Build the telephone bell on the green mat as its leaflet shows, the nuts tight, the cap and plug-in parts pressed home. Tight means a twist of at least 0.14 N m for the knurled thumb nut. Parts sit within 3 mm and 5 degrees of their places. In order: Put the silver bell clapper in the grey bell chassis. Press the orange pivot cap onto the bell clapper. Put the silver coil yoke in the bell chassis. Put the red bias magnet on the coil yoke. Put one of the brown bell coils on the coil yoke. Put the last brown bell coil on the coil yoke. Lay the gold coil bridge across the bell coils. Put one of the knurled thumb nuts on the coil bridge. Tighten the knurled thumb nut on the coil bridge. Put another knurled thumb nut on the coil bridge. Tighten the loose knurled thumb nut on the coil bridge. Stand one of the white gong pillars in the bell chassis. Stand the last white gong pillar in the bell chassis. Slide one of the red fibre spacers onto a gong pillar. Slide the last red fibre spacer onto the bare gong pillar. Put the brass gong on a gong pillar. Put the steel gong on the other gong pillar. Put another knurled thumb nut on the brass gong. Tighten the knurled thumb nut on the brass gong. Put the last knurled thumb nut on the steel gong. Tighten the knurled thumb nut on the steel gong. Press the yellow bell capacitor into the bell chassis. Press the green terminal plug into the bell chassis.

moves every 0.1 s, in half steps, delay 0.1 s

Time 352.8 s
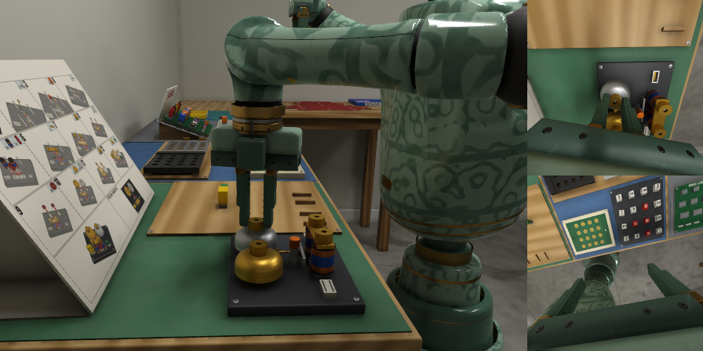C516 R518497533501600500494500600110e538471595 L494556378500600500593500462021e557500343

L500498498500612500500
L500498498498612500500
L500498498498608500500
L500498498500574500500
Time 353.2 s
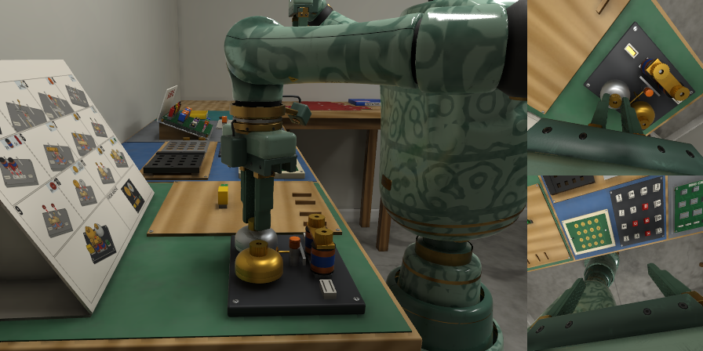C516 R518497533501600500494500600110e538471595 L494557378500600499536499407021e557498343

L500498498500530500500
hold
hold
L500498498500500502510
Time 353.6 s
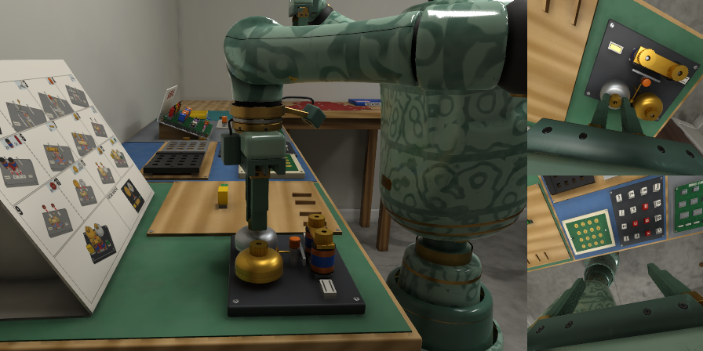C516 R518497533501600500494500600110e538471595 L494557378500600500523499403021e557498343

L500498498500500502508
hold
L500500502
L500500502500484500500
